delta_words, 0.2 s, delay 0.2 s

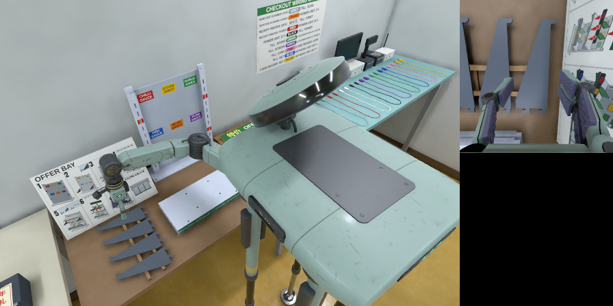R -514 900 670, -14 99 -10, -60 0 80, 72. Base. Camera 983, -3 66 75, 100 5 0

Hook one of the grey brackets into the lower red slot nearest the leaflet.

R right 11 down 45 away 4 tipaway 5 cw 1 tipright 8 B500500500
